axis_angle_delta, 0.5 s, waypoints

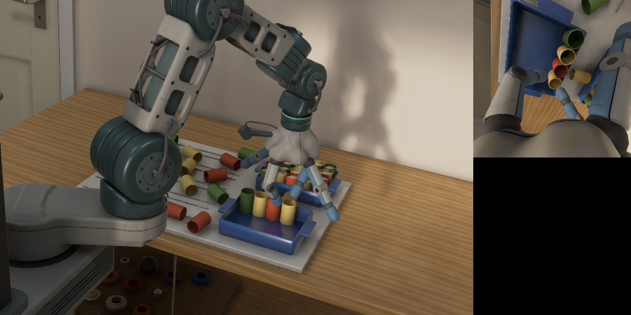R 458 -321 87, 5 0 -100, 90 -43 5, 31, tips 0 -26 158, 124 0 139, 0 25 158, -123 0 139. Base. Camera -736 -620 764, 85 29 -44, 37 -93 9

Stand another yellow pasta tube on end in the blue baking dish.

position: 2.1 0.4 0.9; rotation: 0.15 -0.04 -0.99 18.9; gripper: 3.8; thumb: 0.0 -0.3 0.0; index: 0.0 0.0 0.0; middle: 0.0 0.4 0.0; ring: -0.1 0.0 -0.1
base: 0.0 0.0 0.0
